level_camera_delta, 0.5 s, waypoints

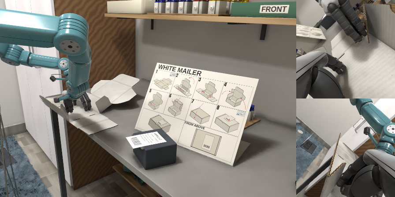R -356 429 1038, -11 96 26, -50 -28 82, 0, tips 8 42 121, 21 47 124, 4 52 127. L -335 453 1156, 6 100 3, -73 2 68, 95, tips 15 8 123, 21 -102 125, 4 -102 125. Base. Camera 1269, 1 33 94, 100 -2 0

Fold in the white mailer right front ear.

R514450504496489498501t499500500i500500500m500498499 L496510499500500503485t503496501i500501500m502502501 B500500500
